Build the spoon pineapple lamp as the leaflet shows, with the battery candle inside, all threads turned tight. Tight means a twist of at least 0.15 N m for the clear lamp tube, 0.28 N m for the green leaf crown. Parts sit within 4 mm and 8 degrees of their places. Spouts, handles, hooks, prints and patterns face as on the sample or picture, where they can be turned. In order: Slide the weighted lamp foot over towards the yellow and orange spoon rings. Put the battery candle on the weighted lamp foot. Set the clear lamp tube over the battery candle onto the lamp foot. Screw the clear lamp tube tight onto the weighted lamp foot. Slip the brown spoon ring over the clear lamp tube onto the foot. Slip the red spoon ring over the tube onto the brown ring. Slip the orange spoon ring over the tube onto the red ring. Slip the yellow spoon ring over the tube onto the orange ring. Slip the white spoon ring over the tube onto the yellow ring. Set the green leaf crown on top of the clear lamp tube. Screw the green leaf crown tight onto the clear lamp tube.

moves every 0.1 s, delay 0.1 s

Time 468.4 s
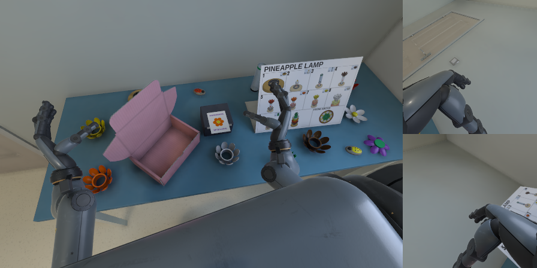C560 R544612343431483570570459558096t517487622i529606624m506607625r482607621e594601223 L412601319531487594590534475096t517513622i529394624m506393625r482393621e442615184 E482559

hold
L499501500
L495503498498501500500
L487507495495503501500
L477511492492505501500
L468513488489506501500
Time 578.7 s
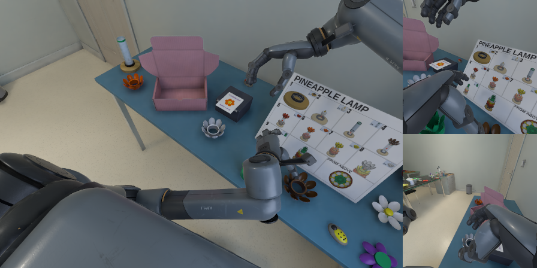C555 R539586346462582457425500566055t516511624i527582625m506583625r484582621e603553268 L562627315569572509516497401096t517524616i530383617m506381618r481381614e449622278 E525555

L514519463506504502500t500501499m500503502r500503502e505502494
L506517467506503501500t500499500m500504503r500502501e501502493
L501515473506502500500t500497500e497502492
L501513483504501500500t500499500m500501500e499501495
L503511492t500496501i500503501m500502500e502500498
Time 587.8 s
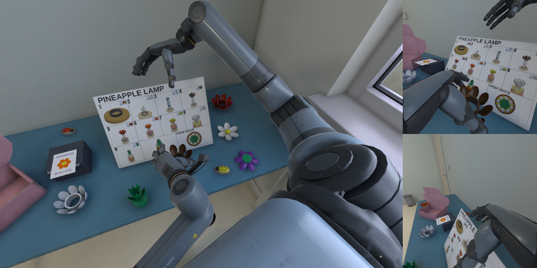C550 R463586376468579448413496548096t517482619i530610620m506614620r481614617e556584331 L479637336521572566591510460096t520510623i530385619m506389621r481385616e441624222 E465550

R539514529500519501500
R539516527499519502500
R540519526499518502500
R540521525500518501500
R541523525500519501500
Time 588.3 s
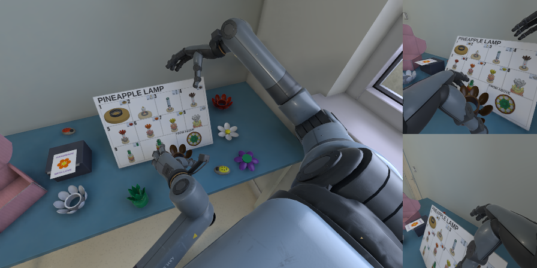C550 R484594391449577462435494575096t517480618i530613619m506615620r481614617e571589322 L479637336521572566591510460096t520510623i530385619m506389621r481385616e441624222 E465550

R541525524500519502500
R542527523500518502500
R542529522500518502500
R541530521500518502500
R541531521500518502500
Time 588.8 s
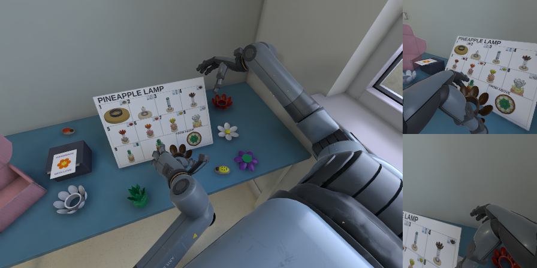C550 R508610406436575484468492594096t517480618i530613619m506615620r481614617e581596309 L479637336521572566591510460096t520510623i530385619m506389621r481385616e441624222 E465550

R540531520500517502500
R539533520500517502500
R538535519500517502500
R537534519501517502500
R534534518501517502500
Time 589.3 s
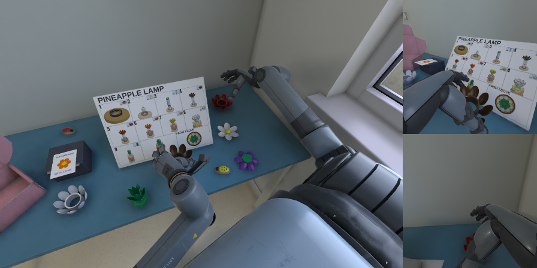C550 R527626416431572503496492600096t517480618i530613619m506615620r481614617e582600303 L479637336521572566591510460096t520510623i530385619m506389621r481385616e441624222 E465550

R527531515501516502500
R517526511501514502500
R505518508501510501500
R496512505501507500500
R495506502
